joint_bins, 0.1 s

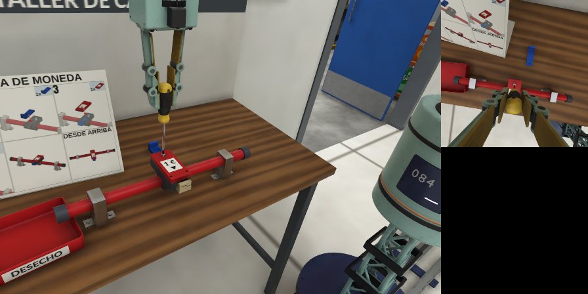R joints 36 41 100 0 40 -128, 665 -467 1107, 0 1 -100, -100 -2 0, 32. Torso joints 286. Base. Camera 980 128 1420, -55 -63 -55, -80 59 12

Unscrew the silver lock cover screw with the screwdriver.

128 128 128 128 128 96 0 128 128 128 128
